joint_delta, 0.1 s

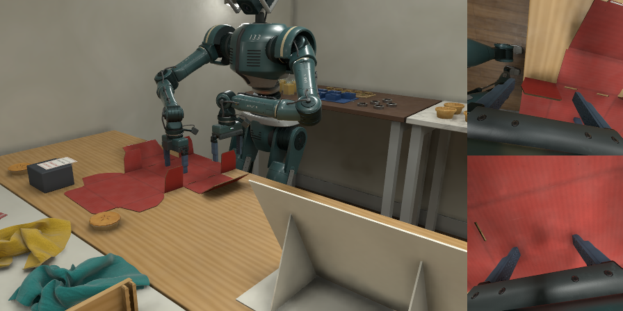R joints 63 10 -90 70 66 -76 63, 476 -16 15, 1 0 -100, 0 100 0, 100. L joints 44 40 -69 117 55 -96 -22, 352 145 73, 0 1 -100, 100 0 0, 110. Torso joints 463. Base. Camera 1384 1257 586, -65 -68 -32, -72 69 -1

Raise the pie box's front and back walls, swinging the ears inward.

R489492490481494503496501 L494498495489491511497500 T499 B500500500
